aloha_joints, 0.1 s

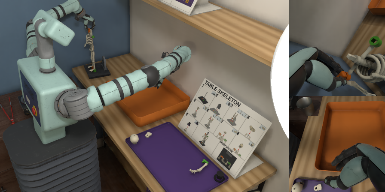R joints 102 33 -96 41 -85 125 114, 515 -130 241, -71 -25 -66, 27 77 -57, 25, tips 13 20 105, 18 58 106, 3 58 105. L joints 54 96 -38 70 121 -78 0, 494 597 296, -1 18 -98, -98 17 4, 8, tips 11 -28 104, 17 -47 106, 4 -49 104. Torso joints 293. Base. Camera -274 -1128 1059, 47 67 -57, 82 -57 2
[0.942, 1.677, -0.658, 1.224, 2.117, -1.370, 0.000, 0.10, 0.011, -0.028, 0.104, 0.017, -0.047, 0.106, 0.004, -0.049, 0.104, 1.775, 0.580, -1.675, 0.713, -1.492, 2.175, 1.992, 0.31, 0.013, 0.020, 0.105, 0.018, 0.058, 0.106, 0.003, 0.058, 0.105, 0.293, 0.000, 0.000, 0.000]

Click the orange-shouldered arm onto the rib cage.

[0.958, 1.672, -0.657, 1.217, 2.118, -1.394, 0.006, 0.00, 0.017, -0.063, 0.085, 0.016, -0.022, 0.092, 0.004, -0.038, 0.099, 1.776, 0.583, -1.673, 0.719, -1.491, 2.173, 1.996, 0.31, 0.013, 0.020, 0.105, 0.018, 0.058, 0.106, 0.003, 0.058, 0.105, 0.293, 0.000, 0.000, 0.000]
